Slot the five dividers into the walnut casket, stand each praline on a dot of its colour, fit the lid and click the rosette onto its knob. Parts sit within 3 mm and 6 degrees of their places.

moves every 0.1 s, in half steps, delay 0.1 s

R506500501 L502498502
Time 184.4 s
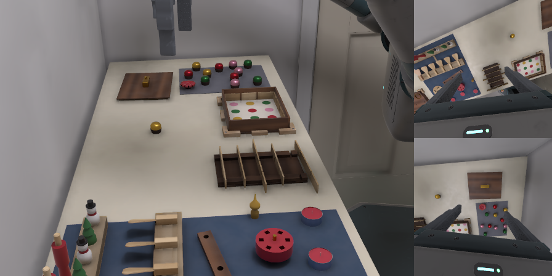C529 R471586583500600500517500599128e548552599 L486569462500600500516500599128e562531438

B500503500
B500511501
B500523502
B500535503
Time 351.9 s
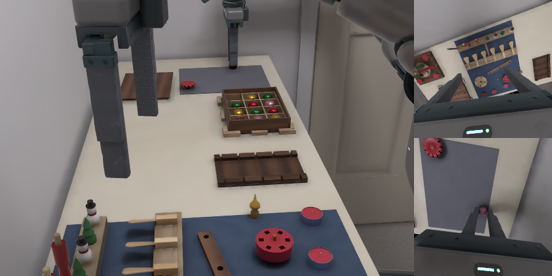C529 R518637619500600500495500600027e602580625 L478569372500600500512500599128e555531351

hold
hold
R502498498500500500500
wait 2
R502480500
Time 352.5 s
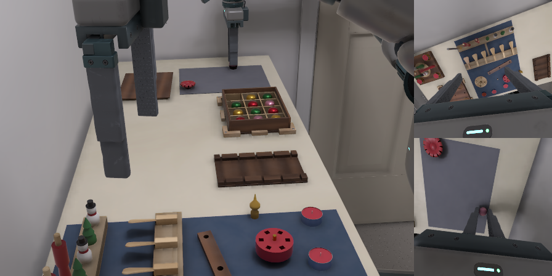C529 R518637619500600500494500600024e602580625 L478569372500600500512500599128e555531351

R501460496
R501434480
R501422455e485460484
R499432419e481456481
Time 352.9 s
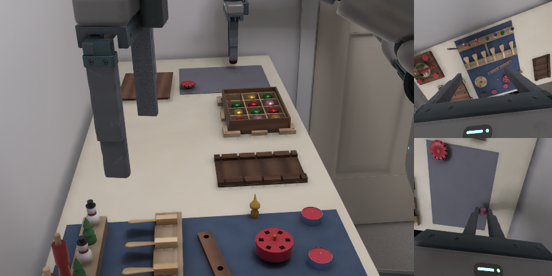C529 R518631618500600500494500600024e602578624 L478569372500600500512500599128e555531351

R498450391e476456480
R499474370e470462479
R498486363e466464477
R499494358e459466474
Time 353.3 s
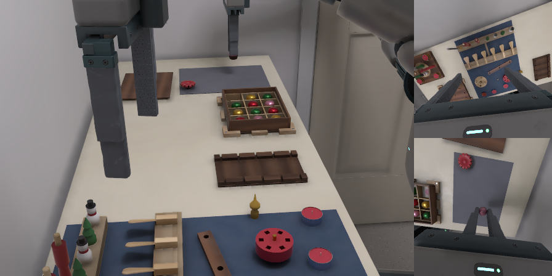C529 R517623598500600501494499600024e598570620 L478569372500600500512500599128e555531352

R499496358e455464471
R499498358e450462466
R499500358e445458460
R499502358e440458455
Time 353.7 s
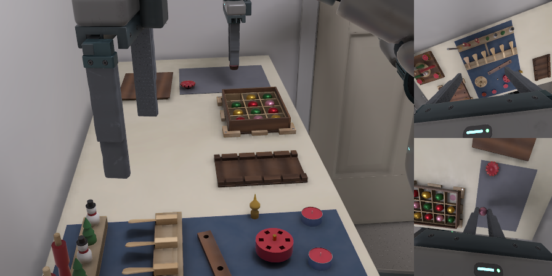C529 R516623575500600501494499600024e591563615 L478569372500600500512500599128e555531352

R497506361e437460452
R498520375e440470455
R499536397e445482462
R499546433
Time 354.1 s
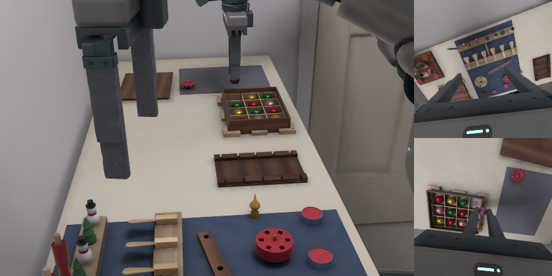C529 R516626554500600501494499600024e581557608 L478569372500600500512500599128e555531352

R501548467
R501542492
R502534502
R503524504
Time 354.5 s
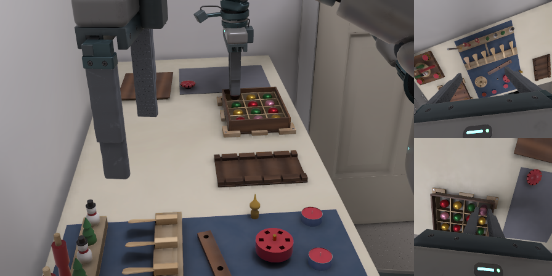C529 R515632550500600500494500600024e578559607 L478569372500600500512500599128e555531351

R502516502
hold
hold
hold
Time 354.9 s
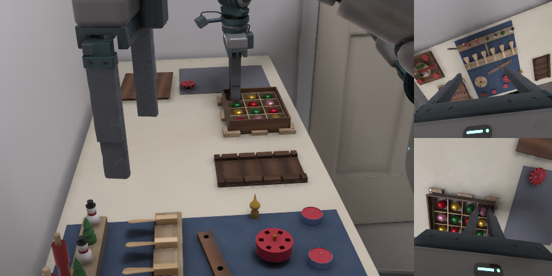C529 R515635550500600500494500600024e578561608 L478569372500600500512500599128e555531351

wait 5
R502498502
hold
hold
hold
R502500500500500500503
hold
hold
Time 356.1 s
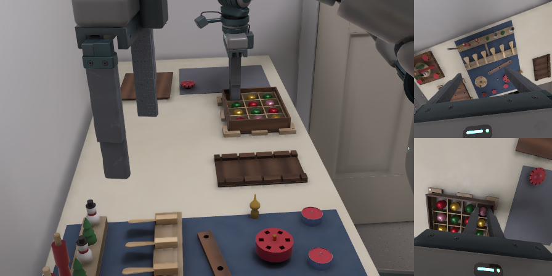C529 R516635551500600500494500600027e578561608 L478569372500600500512500599128e555531351

hold
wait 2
R502486500
R502472498
R501454496
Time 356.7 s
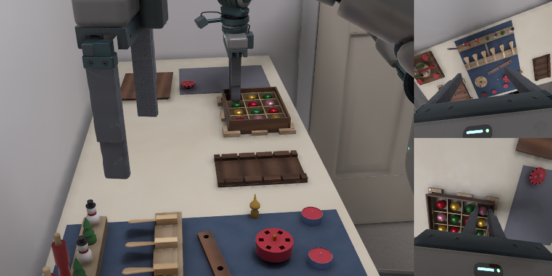C529 R516635551500600500494500600027e578561608 L478569372500600500512500599128e555531351

R495446497500498500500
R468448513500480500500e489484484
R431456538500460500515e472494480
R402472559500438500500e456510479
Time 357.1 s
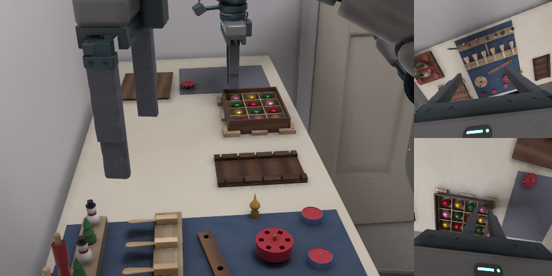C529 R511626552500600500485500599033e577558606 L478569372500600500512500599128e555531351

R385486567500424500500e444522477
R382494570500416502500
R385498567502414502500
R389498567502412502500
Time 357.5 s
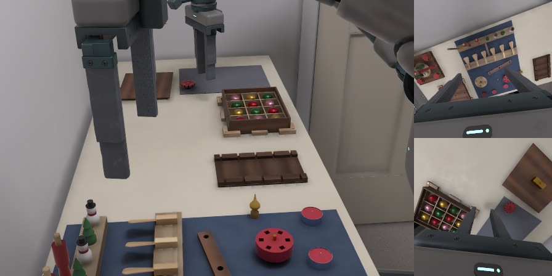C529 R495624562501600499450501586042e571560603 L478569372500600500512500599128e555531351

R391500565502412502500e428528457
R389500565500412502500e424528448
R389500565501414504500e417528439
R393500562501420504500e416532431
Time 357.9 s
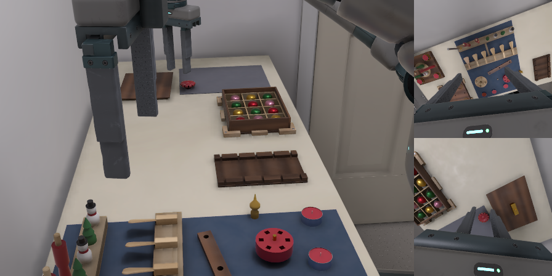C529 R476624572501600499415502552042e559565597 L478569372500600500512500599128e556531351

R398502559503428504500e412534419
R406508556503436504500e410538411
R419520548502446502500e413544403
R435530539502458502500
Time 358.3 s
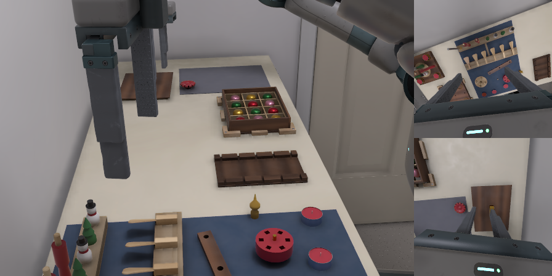C529 R460625582501600499401501514042e545570585 L478569372500600500512500599128e556531351

R463532522
R484524511
R497512505
hold
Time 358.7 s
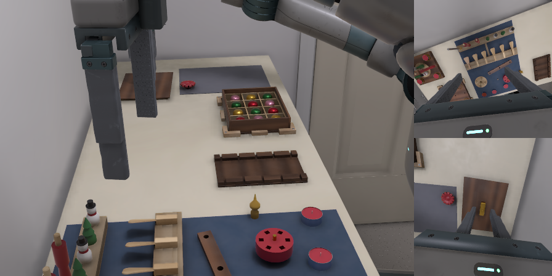C529 R453630586501600500400501500042e536576575 L478569372500600500512500599128e556531351

hold
hold
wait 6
R506498499
hold
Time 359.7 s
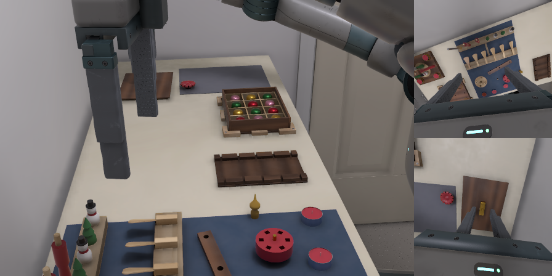C529 R453630586500600500400500500042e536576575 L478569372500600500512500599128e556531351

hold
hold
hold
R504522499
R506542499
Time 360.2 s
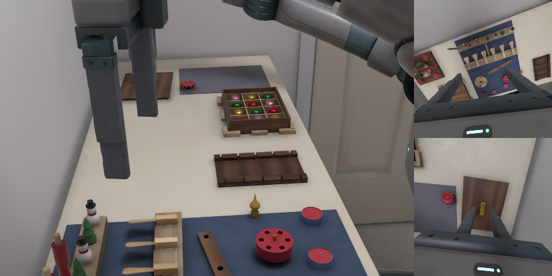C529 R453630586500600500400500500042e537576576 L478569372500600500512500599128e556531351

R508552501500498502500
R506546501
R506528501
hold
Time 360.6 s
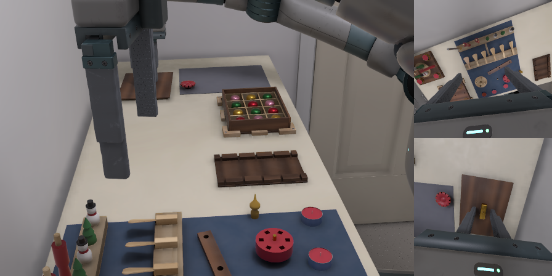C529 R454638586500600500400500499042e539579580 L478569372500600500512500599128e556531351

hold
hold
R502498500500500500460
R502498500500500500460
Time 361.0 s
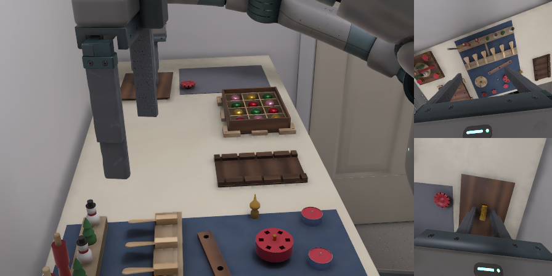C529 R454639586500600500400500499041e539580582 L478569372500600500512500599128e556531351

R502498500500500500473
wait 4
R502488500
R502476500
R504458499
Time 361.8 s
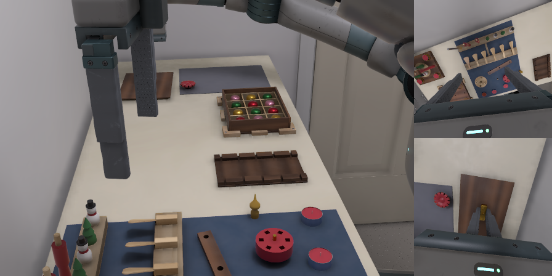C529 R454639586500600500400500499016e539580581 L478569372500600500512500599128e556531351

R508442497
R524426486e510462496
R542420473e529450517
R568434454e554448548
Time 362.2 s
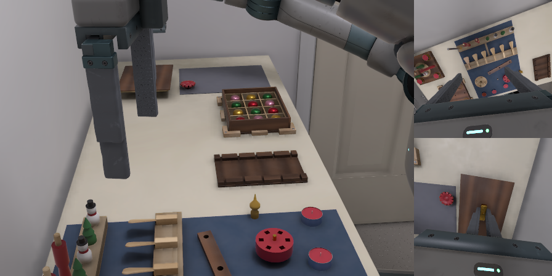C529 R454631586500600500400500499016e539576580 L478569372500600500512500599128e556531351

R588456441498498500500e570458568
R602478433e573470573
R610490427498498498500e572480569
R613496425498498498500e567486560
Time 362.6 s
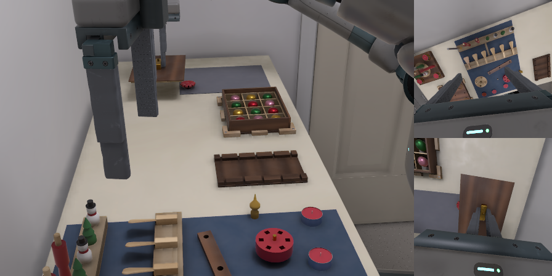C529 R468623576499600501400499498016e554567593 L478569372500600500512500599128e556531351

R615498422e561488551
R615498422498496498500e553490542
R615496422e548490535
R615498422e543490529
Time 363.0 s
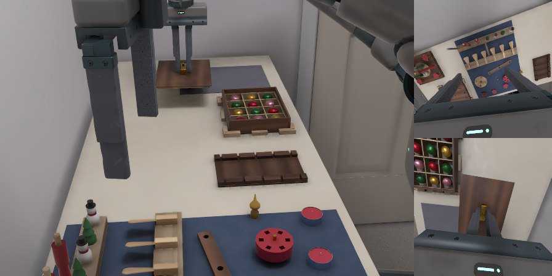C529 R487623563499600501400499497016e565565601 L478569372500600500512500599128e556531351

R615498422500498498500e538488522
R615498422500498498500e533488517
R613498423e531486513
R613498423498498498500e526486510
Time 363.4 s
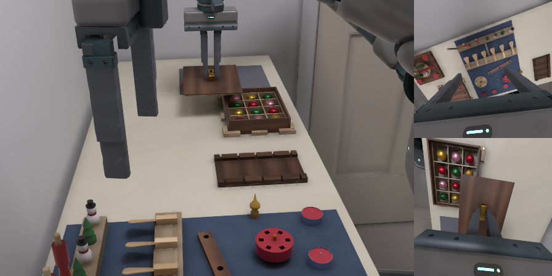C529 R503623553499600501400499496016e570563604 L478569372500600500512500599128e556531351

R613502423e521484505
R602510431498498498500e514488502
R586518441e506492499
R557524462500498498500
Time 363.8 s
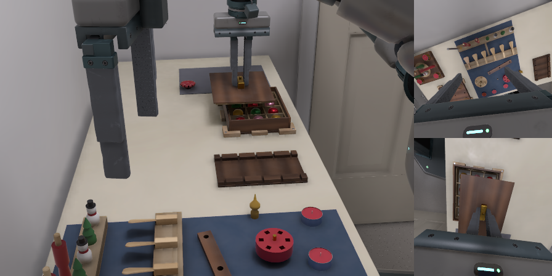C529 R522624539499600501400499495016e575560606 L478569372500600500512500599128e555531351

R529524479
R511522492
R504514497
R502508500
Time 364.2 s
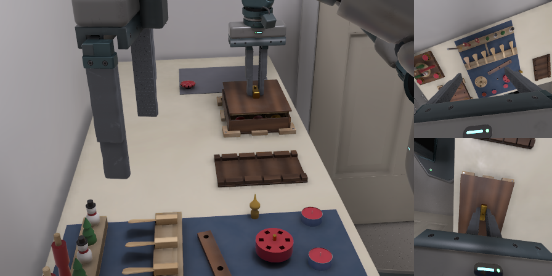C529 R527628535500600501400500494016e574561606 L478569372500600500512500599128e555531351

hold
hold
hold
hold
hold
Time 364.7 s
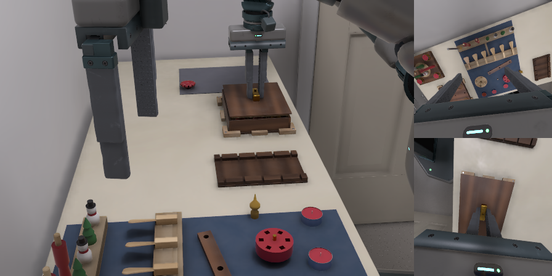C529 R527629535500600500400500494016e574561606 L478569372500600500512500599128e555531351

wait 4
R500496500
hold
hold
hold
R502498500
R502500500
R502502500
R502506500498500500500
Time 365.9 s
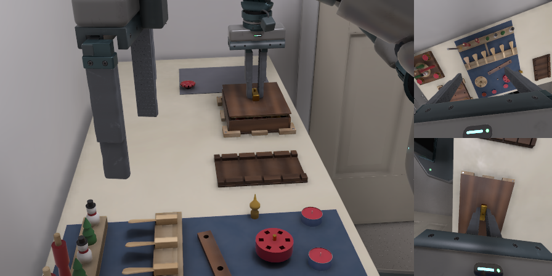C529 R527629535500600500400500494016e574561606 L478569372500600500512500599128e555531351

R502508500
R502508502
R502508502500500500500
R502506500
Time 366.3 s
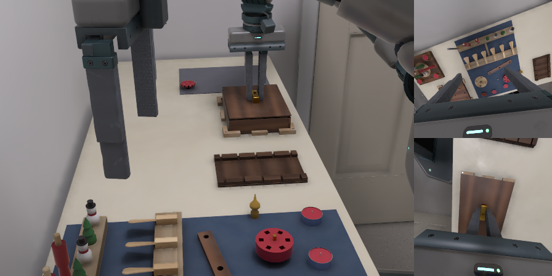C529 R527630535500600500400500494016e574563607 L478569372500600500512500599128e555531351

R502504500
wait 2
R502500500
R502498500
hold
R502498500500500500536
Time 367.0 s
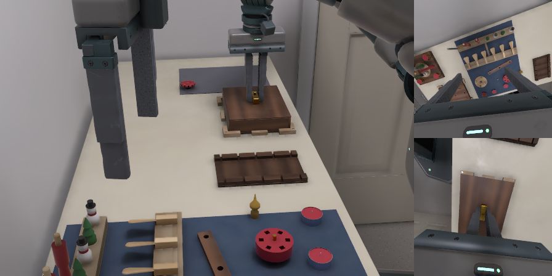C529 R527631535500600500400500494016e574563607 L478569372500600500512500599128e555531351

hold
hold
hold
hold
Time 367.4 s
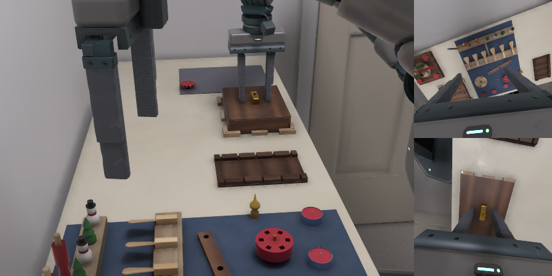C529 R527631535500600500400500494052e574563607 L478569372500600500512500599128e555531351

hold
R502488502
R502474502
R502460500
R497454505e507480493
R476460528e508492499
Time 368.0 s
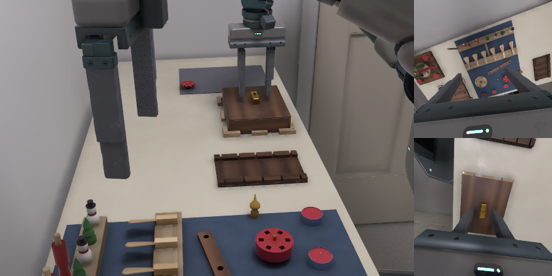C529 R527626536500600500400500494052e575561606 L478569372500600500512500599128e555531351

R449472557e507506507
R423486586e502522514
R409494600e496526513
R404498607e489526508
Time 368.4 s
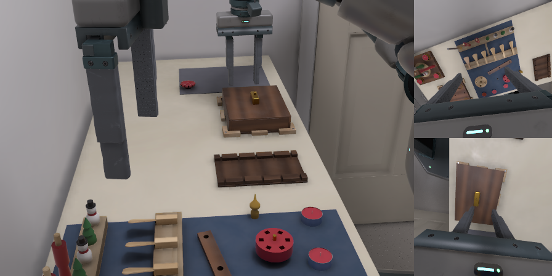C529 R517622547500600499400500494052e576562608 L478569372500600500512500599128e555531351

R404498607e484524503
R402500607e477522496
R402500607e470518489
R400504608e463518484
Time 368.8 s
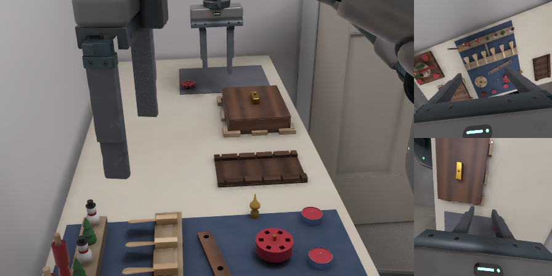C529 R501622564501600499400501494052e573566608 L478569372500600500512500599128e556531351

R404508605e458518481
R419522588e461520482
R438534569
R464536540
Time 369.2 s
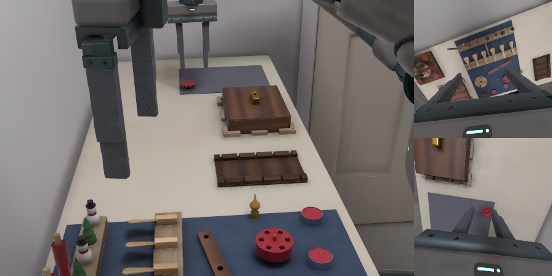C529 R488625578501600499400501494052e568568606 L478569372500600500512500599128e556531351

R483530519
R495516505
hold
hold
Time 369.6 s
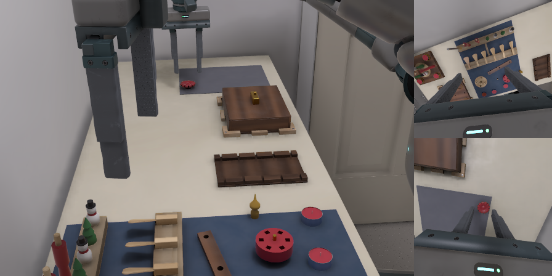C529 R484629582500600500400500494052e566571605 L478569372500600500512500599128e556531351

hold
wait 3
R502516500500508500500
R500532500500516500500
R500550500500526500500
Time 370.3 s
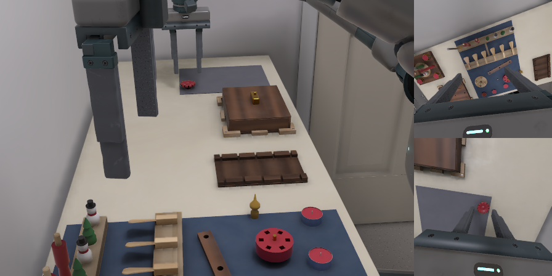C529 R484631582500600500400500496052e566572606 L478569372500600500512500599128e556531351

R500554498500528500500
R500546498500524500500
R500534498500518500500
Re496504499
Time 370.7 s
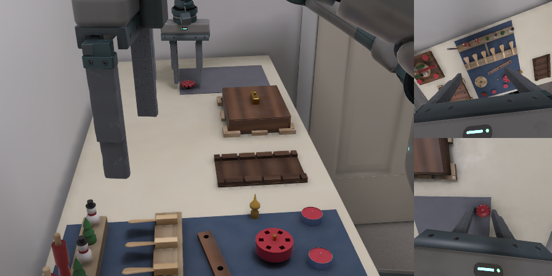C529 R484638582500600500400500509052e565575607 L478569372500600500512500599128e556531351

R502506500
hold
hold
hold
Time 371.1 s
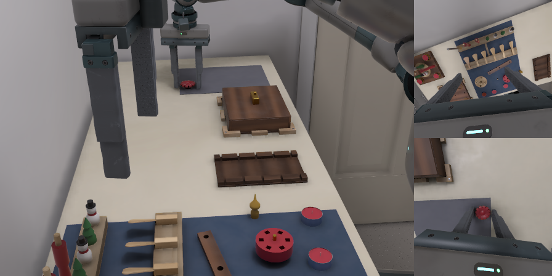C529 R484641582500600500401500513052e565575607 L478569372500600500512500599128e556531351

R502498500500500500460
R502498500500500500460
R502498500500500500460
R502498500500500500490
R502498500500500500490
R502498500500500500490
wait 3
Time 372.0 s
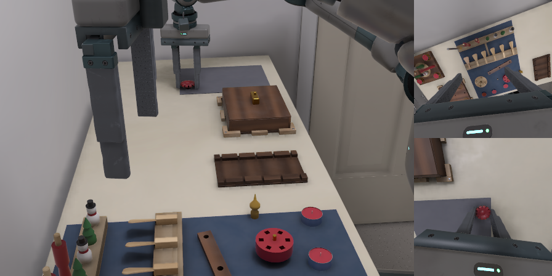C529 R484641582500600500401500513041e565575607 L478569372500600500512500599128e556531351

hold
R502484498
R502468498
R502444500
R504428497
R514412488500498500500e504460485
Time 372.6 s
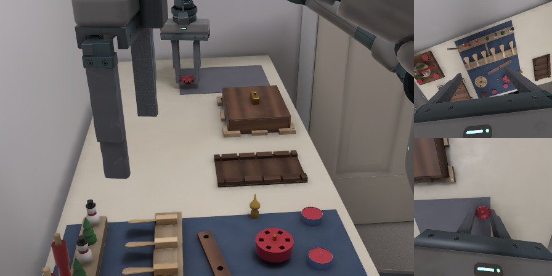C529 R484636582500600500401500513041e565574606 L478569372500600500512500599128e556531351

R528406471500496500500e514454488
R550418447500492500500
R569442428500490500500
R583468413500490500500
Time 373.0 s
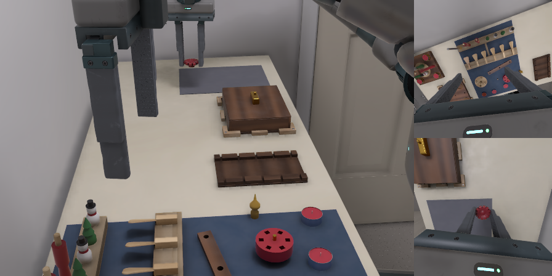C529 R488622577500600500401500511041e568567605 L478569372500600500512500599128e556531351

R588486408500488498500
R590496406498488498500e526486510
R592498406498488498500
R592498406498488498500
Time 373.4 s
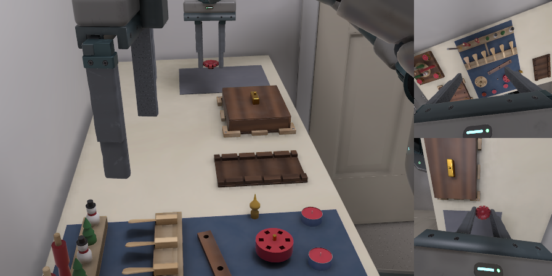C529 R502619562499600501400499504041e573565607 L478569372500600500512500599128e555531351

R592500404498488498500
R590502404498490498500e505480493
R588504406498490498500
R581508416500492498500
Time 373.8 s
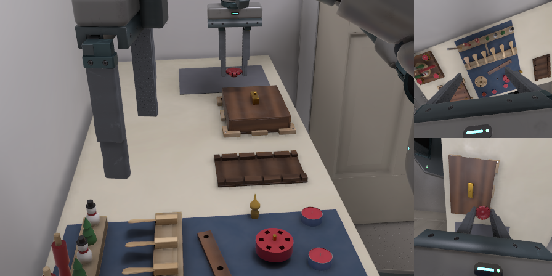C529 R517619547499600500400499498041e576562607 L478569372500600500512500599128e555531351

R569514428
R545520454500496498500
R524520476
R509516492
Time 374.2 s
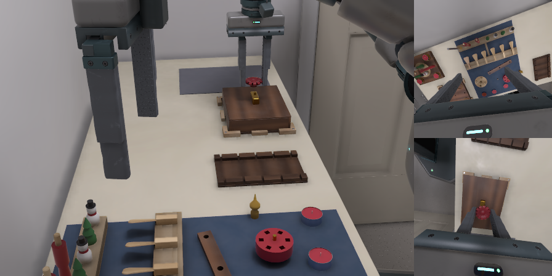C529 R527622536500600501400500495041e575559605 L478569372500600500512500599128e555531351

R502512498498500500500
hold
R502502500
hold
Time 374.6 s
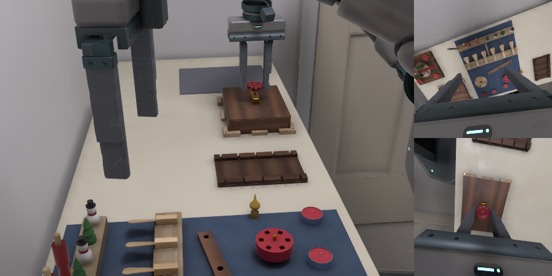C529 R527624535500600500400500494041e575560606 L478569372500600500512500599128e555531351

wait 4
R502502500
R502504500
R502508500
R500508502
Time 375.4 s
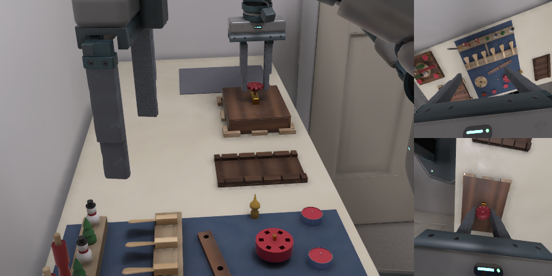C529 R527624535500600500400500494041e575560606 L478569372500600500512500599128e555531351

R500508502
R500506502
hold
R502502500
